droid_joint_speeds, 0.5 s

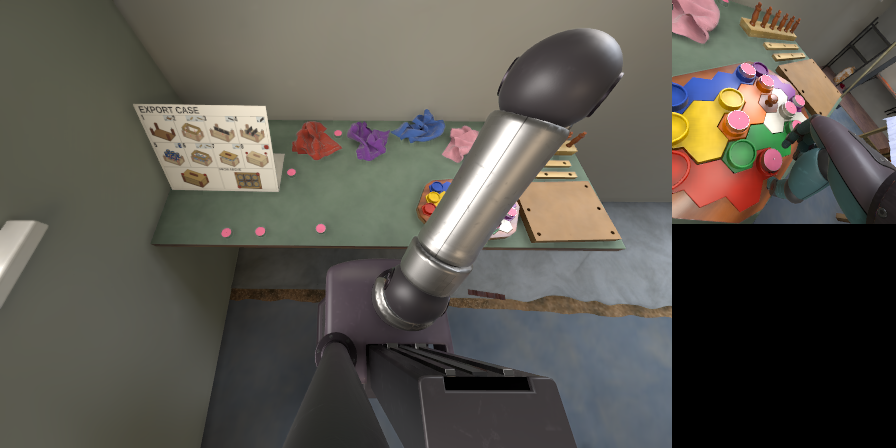R joints 26 37 -21 129 13 -18 15, 324 -309 91, 0 1 -100, 38 -93 -1, 30, tips 15 15 124, 15 78 126, 6 44 74, -10 41 66, -21 39 59. Torso joints 705. Base. Camera 1 152 798, 41 0 -91, 0 -100 0

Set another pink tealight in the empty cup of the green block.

[-0.86, -0.24, -0.20, 0.43, 0.52, -0.11, -0.16, 0.69, 0.000, 0.000, 0.000, 0.000, 0.000, 0.000, 0.000, 0.000, 0.000, 0.000, 0.000, 0.000, 0.000, 0.000, 0.000, 0.000, 0.000, 0.000, 0.000]
